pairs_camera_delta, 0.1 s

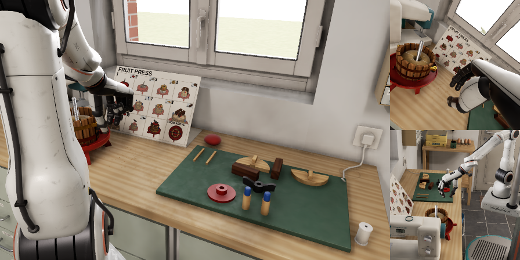R -280 -20 956, -7 85 53, 27 -49 83, 29, tips 21 41 177, 34 92 178, 9 92 177, -14 57 94, -31 56 84. Base. Camera 582, 3 -91 -42

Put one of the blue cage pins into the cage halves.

position x=+49 y=+15 z=-17 rotation rx=-0.8 ry=+0.4 rz=-1.0 grip=+1 thumb thumb_x=+0 thumb_y=+0 thumb_z=+0 index index_x=+0 index_y=+0 index_z=+0 middle middle_x=+0 middle_y=+0 middle_z=+0 ring ring_x=+0 ring_y=+0 ring_z=+0 little little_x=+0 little_y=+0 little_z=+1 | base forward=+0 left=+0 turn_left=+0.0
